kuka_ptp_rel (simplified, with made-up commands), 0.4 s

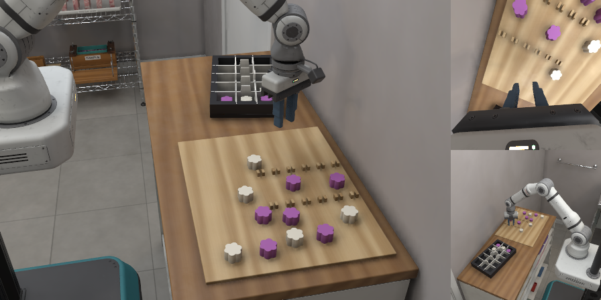R joints 11 44 90 0 46 49, 646 -116 102, 0 0 -100, -87 -50 0, 28. Torso joints 544. Base. Camera 325 -1080 723, 15 80 -57, 98 -19 -1

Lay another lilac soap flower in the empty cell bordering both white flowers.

PTP_REL {A1 8.66, A2 2.59, A3 -4.02, A4 0.32, A5 1.46, A6 -7.88}
